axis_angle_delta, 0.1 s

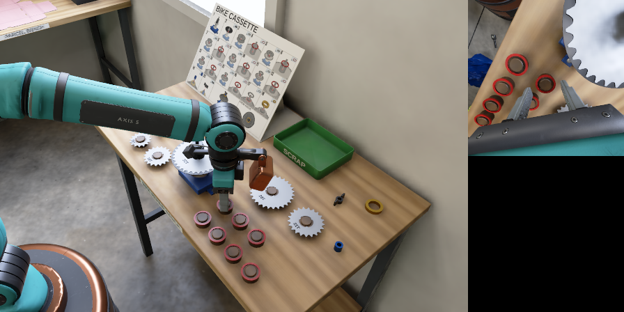R 551 -400 47, 0 0 -100, 76 65 0, 56. Base. Camera 97 -847 789, 54 49 -69, 68 -73 0

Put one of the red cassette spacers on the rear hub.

position: 0.0 0.1 -1.5; rotation: -0.61 -0.79 -0.03 0.1
base: 0.0 0.0 0.0
